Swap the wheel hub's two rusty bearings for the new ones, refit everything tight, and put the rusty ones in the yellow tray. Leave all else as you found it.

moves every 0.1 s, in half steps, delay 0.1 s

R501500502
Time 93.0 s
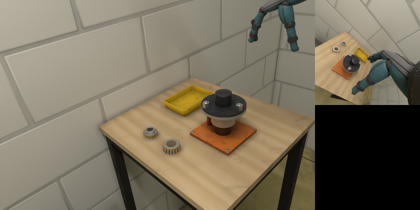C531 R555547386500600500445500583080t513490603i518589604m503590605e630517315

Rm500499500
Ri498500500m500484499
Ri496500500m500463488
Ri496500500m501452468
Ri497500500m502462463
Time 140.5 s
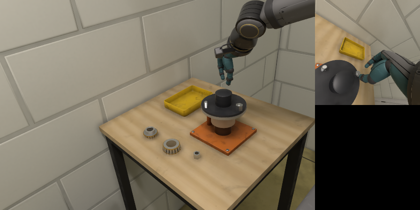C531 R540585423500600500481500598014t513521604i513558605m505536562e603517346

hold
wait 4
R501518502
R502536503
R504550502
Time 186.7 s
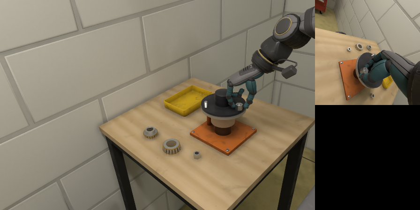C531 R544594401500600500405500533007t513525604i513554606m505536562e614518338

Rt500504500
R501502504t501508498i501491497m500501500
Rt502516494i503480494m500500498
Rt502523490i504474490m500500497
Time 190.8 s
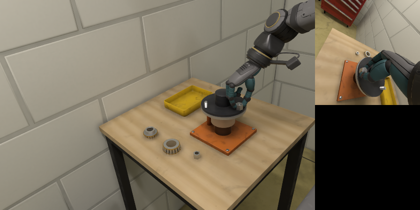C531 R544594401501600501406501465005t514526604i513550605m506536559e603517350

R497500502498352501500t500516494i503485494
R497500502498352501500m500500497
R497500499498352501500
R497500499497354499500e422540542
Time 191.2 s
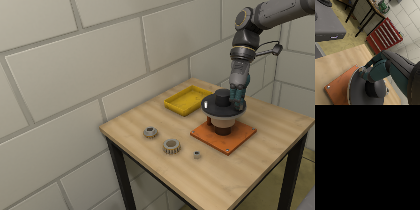C531 R544594401500600501463501407005t514526604i514551605m506536556e588523362

R497500499497378499500t499515495m500500498
R497500499499424498500
Rt499508498i500492498m500500499
R498500501500490500500t500501500i499500500m500500501
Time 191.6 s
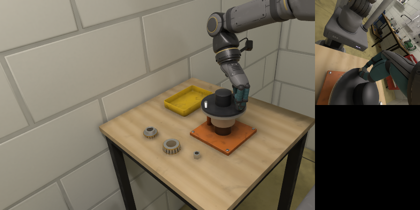C531 R544594401500600501515500401005t514526604i514551605m506536554e581526365

R497500502500522500500t500499500i500501500
R498500504500568500500t500498500i501501500
R499500503500612500500t500498500i501502500
R502500503498636501500t499497500i500503500
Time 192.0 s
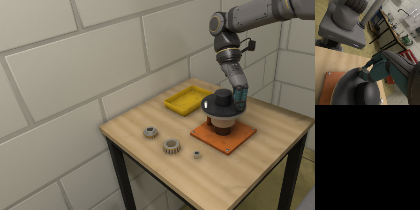C531 R543594401501600501476501403008t515524604i515554606m506536555e584525364

R502498503498642501500t500498500i500503500
R502498503498644501500
R502498503500644500500
R504498502500646500500
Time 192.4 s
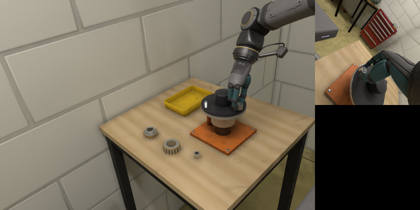C531 R544594401501600500418501443011t514522604i514556606m506536555e598519355

R504500502500644500500i500501500m500500502
R504500502500642500500t499499500i499501500m500500504
R502498503501616502500t498505500i498494499m500500507
R499498503501574502500i499494499
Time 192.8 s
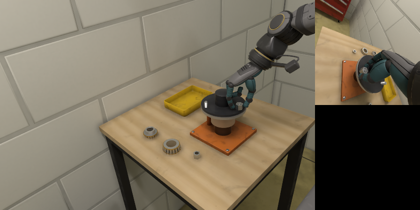C531 R545594401501600499402501519011t514522604i513556606m506536559e613517342

Ri500494500
Rt500502500i500500499
R501502504500478500500t501505498i501494498m500501501
R498502504499432498500t502511496i502489496m500501499
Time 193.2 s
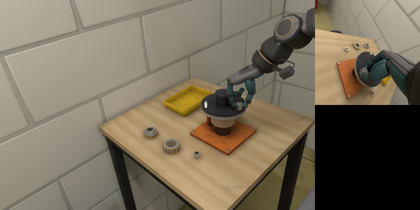C531 R544594401500600500405500532006t513525605i513553605m506536562e615518339

R498502504499390498500t502516495i503484495m500500497
R495500503500364500500
R495498503499356503500t501514496i502485495m500500497
R496500501498354501500t501514495m500500497
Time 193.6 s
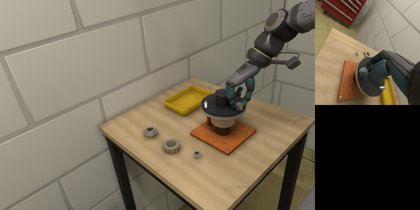C531 R544594401501600501406501465004t514526604i515551605m506536559e603517351

R496500501498354501500t501515495
R497500499498354501500i501487495m500500497
R497500499498354501500
R497500499499354498500
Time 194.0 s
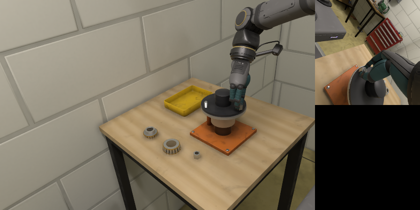C531 R544594401500600501463501407005t515526604i513551605m506536555e587523362

R497500499499378498500t499515495m500501498
R497500499499422498500
hold
hold
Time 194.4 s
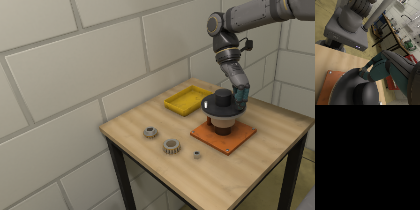C531 R544594401500600500516500401005t515526604i513551605m506537554e581526365

hold
hold
R500500500
hold
hold
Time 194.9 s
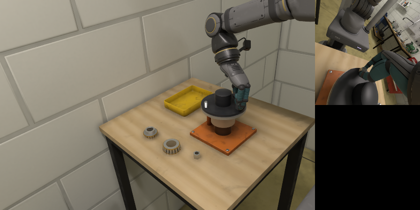C531 R544594401500600500517500401005t515526604i513551605m506537553e581526365

R498500501
R500500500
hold
hold
hold
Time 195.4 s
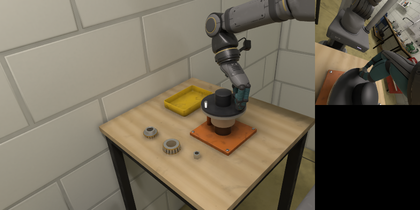C531 R544594401500600500517500401005t514526604i513551605m506537553e581526365

R498500501t499510497i502490497m500501499
R497500502500508500500t500503499i501497499m500501500
R497500502500546500500t500499500i500501500m500499500
R497500502500592500500t500499500m500499501
R499500503500628500500t499498500i499502500
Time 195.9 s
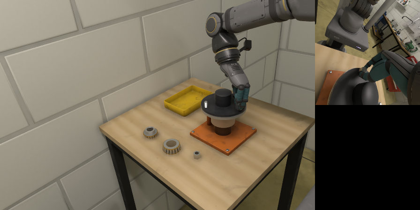C531 R544594401500600500505500400007t515525604i513552605m506537553e583525365

R501498504500642500500t500497500i500502500
R503498505498644501500t500497500i500503500
R503498505498644501500
R504498502498644501500
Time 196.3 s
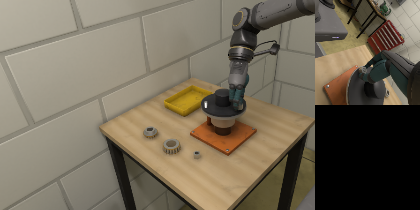C531 R544594402501600500432501427011t514522604i513555605m506537554e595519357

R504498502500644500500i500501500m500500502
R503500501500644500500t499500500i500501500m500500505
R503500501501636502500t499503500i500498500m499500508
R501498502501596502500t499505500i500496500
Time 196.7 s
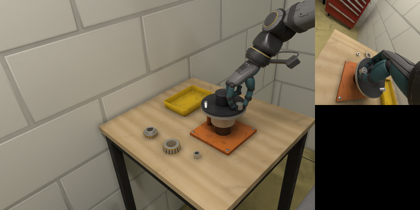C531 R544594401501600499400501501012t514522604i513556605m506536557e612517343

R499496503501552502500
Rt499504500i500496500
R498500504500496500500t499500500i500499500
R499502503500456500500t500506498i501494498
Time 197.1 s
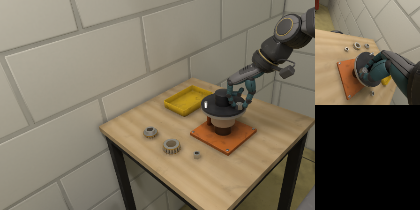C531 R544593401500600500406500533007t513525605i513553606m505536561e616518339

R498502504500410500500t501512496i502488496m501500498
R497500502500376500500t501516495i502485495
R495498503500360500500t501513496i502487496m500500497
R497498502500356500500t501514495i502487495m500500497
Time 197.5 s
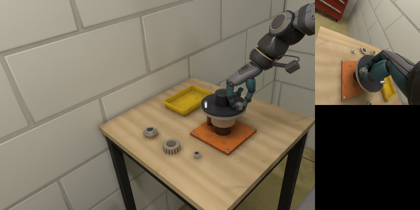C531 R544594401501600500403501475005t514526604i513551605m506536560e606517349

R496500501498354501500t500515495
R496500501498354501500m500500497
R497500499498354501500
R497500499498354501500
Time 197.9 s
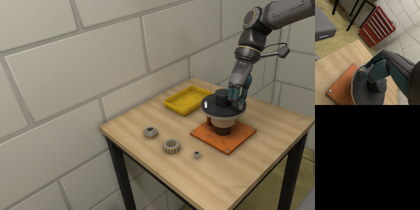C531 R544594401500600501454501411005t515526604i514551605m505536556e589522361

R497500499499362498500m500500498
R497500499499400498500
Rt499511497i501490497
Rt499503499i500496499m500500501
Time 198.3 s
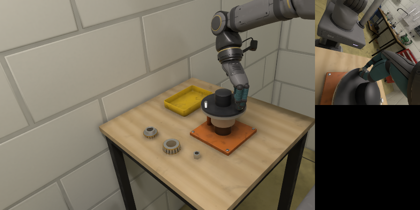C531 R544594401500600500513500401005t515527604i514551605m505537555e581526365

R497500499500504500500t500499500i500501500
R498500501500546500500t500498500
R499500503500592500500t499498500i500502500
R501498504500628500500t499498500i500502500
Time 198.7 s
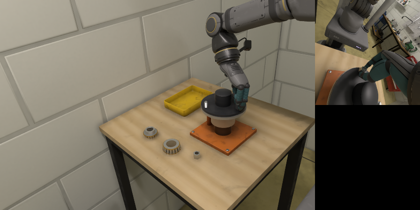C531 R543594401500600500496500400008t515524604i513553605m505537556e583525365

R502498503500642500500i500502500
R502498503500644500500
R504498502500644500500t500499500i500501500m500500502
R504498502498644501500t500499500
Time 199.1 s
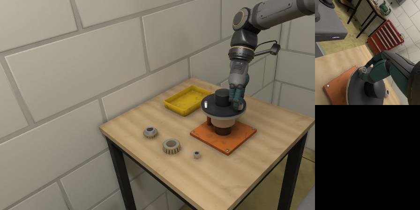C531 R544594402501600501424501435010t514522604i513555605m505536556e596519356

R504498502498644501500
R504500502498644501500t499499500i500501500m500500502
R501500502500634500500t498502500i499499500m500500505
R501498502501596502500t498504500i499497500
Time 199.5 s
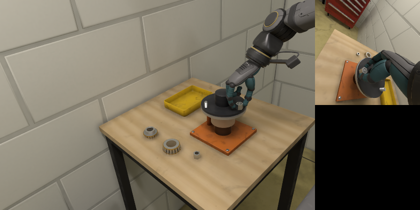C531 R544594401501600499400501502011t514522604i513556605m505536558e612517343

R499496503501552502500
Rt500504500i500496500
R498500504500496500500t500499500i500496500
R498502504500456500500t500501500i500499500
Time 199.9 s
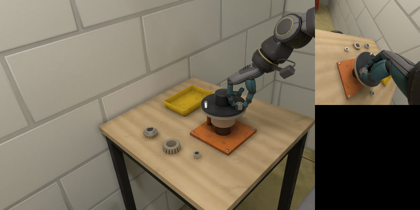C531 R544593401500600500406500533007t513525605i513553605m505536562e616518339

R498502504500410500500t501507498i501494498m500501500
R497500502500376500500t501514496i502489496m500500498
R497500502500360500500t501517494i502485494m500500497
R496498501501356502500t501516495
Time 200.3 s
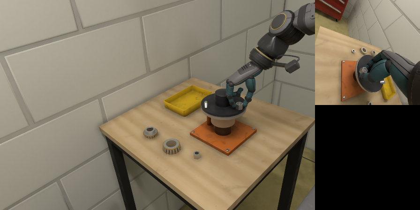C531 R544594402501600500401501485006t513525604i513552605m506537561e606517349

R496498501498354501500t501516495m500500497
R496498501498354501500
R496500498497354499500m500500497
R498500497498354501500e417540546
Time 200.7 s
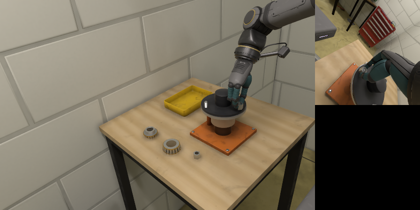C531 R544593401500600501454501411005t514526604i513551604m506537558e588522361

R498500497500362500500
R499498498500400500500t500516495m500500497
Rt500512496i502490497m500500498
Rt500504499i500497499m499500500
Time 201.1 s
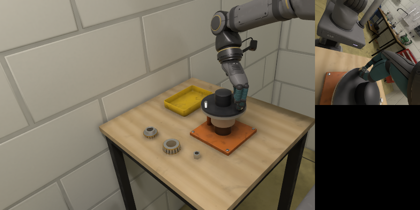C531 R543593401499600500513500401003t512528604i513550604m506537555e580526365

R503500501499504498500t502497500i500501500m500500502
R502500503499546498500t502496500i500502500
R502500503500592500500t502496500i500502500
R503498505500628500500t501497500i500503500
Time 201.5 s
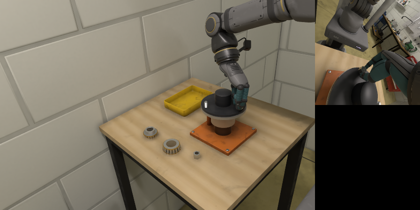C531 R543594401500600500496500400008t513524604i513553605m506537556e582525364

R502498503500642500500
R502498503500644500500t500498500m500500501
R502498503500644500500i500502500m500499503
R504498502500644500500i500502501m500500504
